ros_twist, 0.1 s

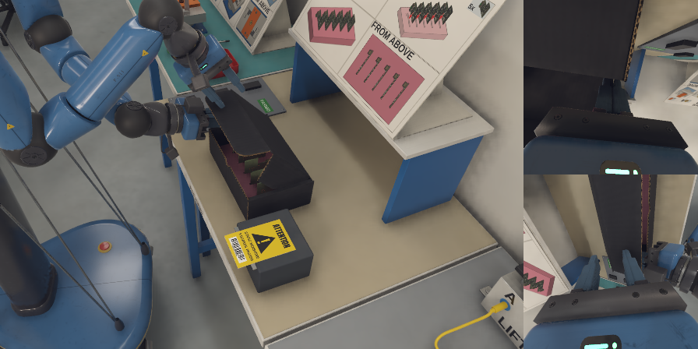R 501 -85 214, 51 14 -85, -82 -22 -53, 42. L 511 -29 102, 94 23 -24, -23 97 3, 6. Base. Camera 425 -866 794, 14 68 -72, 99 -15 4

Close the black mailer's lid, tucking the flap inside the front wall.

right_twist: {linear: {x: 0.020, y: 0.011, z: -0.071}, angular: {x: 0.00, y: 0.00, z: 0.00}}
right_gripper: {position: 0.042}
left_twist: {linear: {x: 0.000, y: 0.000, z: 0.000}, angular: {x: 0.00, y: 0.00, z: 0.00}}
left_gripper: {position: 0.000}
cmd_vel: {linear: {x: 0.000, y: 0.000}, angular: {z: 0.00}}
